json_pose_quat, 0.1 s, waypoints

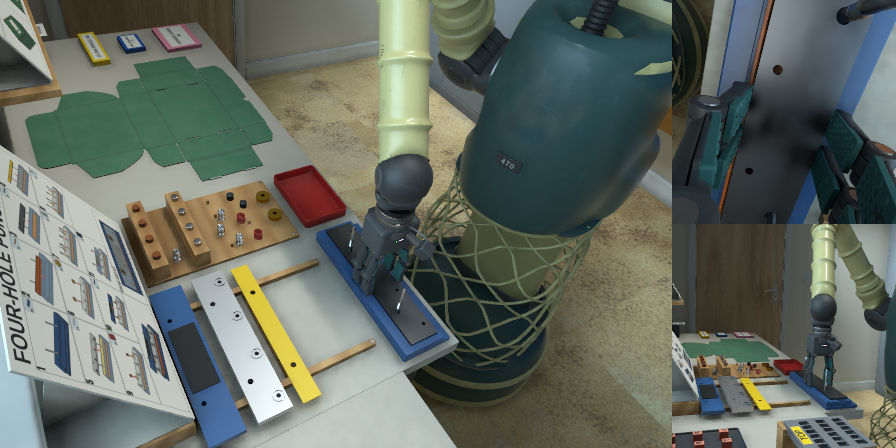R 600 -10 43, 0 0 -100, 97 -26 0, 56. Base. Camera 1132 301 756, -55 -45 -70, -70 70 11
{"arm": {"position": [0.600, -0.010, 0.043], "rotation": [0.002, 0.793, 0.609, 0.001], "gripper": 0.056}, "base": [0.000, 0.000, 0.000]}

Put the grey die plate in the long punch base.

{"arm": {"position": [0.599, -0.009, 0.040], "rotation": [0.003, 0.795, 0.607, 0.000], "gripper": 0.064}}
